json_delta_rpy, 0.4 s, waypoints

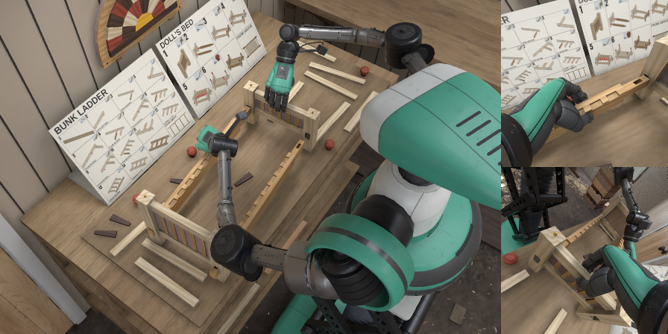R 485 -283 176, -1 4 -100, -34 94 4, 12, tips 17 34 124, 20 62 126, 4 58 126, -13 54 122, -28 55 109. L 591 -91 109, 0 -45 -89, -100 5 -2, 18, tips 16 -29 124, 22 -63 125, 5 -62 126, -13 -60 122, -28 -59 109. Base. Camera -42 623 1320, 34 -47 -82, -81 -58 0

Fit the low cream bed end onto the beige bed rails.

{"right": {"position": {"x": -1.4, "y": 3.5, "z": 1.8}, "rotation": {"roll": 0.4, "pitch": 0.3, "yaw": 0.5}, "grip": 0.00, "thumb": {"thumb_x": 1.6, "thumb_y": 32.4, "thumb_z": -15.7}, "index": {"index_x": -0.4, "index_y": -15.9, "index_z": -5.5}, "middle": {"middle_x": 0.1, "middle_y": -9.1, "middle_z": -4.1}, "ring": {"ring_x": 1.3, "ring_y": -4.8, "ring_z": -1.7}, "little": {"little_x": 0.1, "little_y": 0.0, "little_z": 0.0}}, "left": {"position": {"x": -0.7, "y": 0.4, "z": 1.7}, "rotation": {"roll": 0.0, "pitch": 0.2, "yaw": 0.1}, "grip": 0.03, "thumb": {"thumb_x": 2.5, "thumb_y": -32.8, "thumb_z": -14.9}, "index": {"index_x": -1.1, "index_y": 15.5, "index_z": -5.4}, "middle": {"middle_x": 0.1, "middle_y": 11.0, "middle_z": -4.6}, "ring": {"ring_x": 0.7, "ring_y": 5.8, "ring_z": -2.3}, "little": {"little_x": 0.0, "little_y": 0.2, "little_z": 0.0}}, "base": {"forward": 0.1, "left": 0.0, "turn_left": 0.0}}
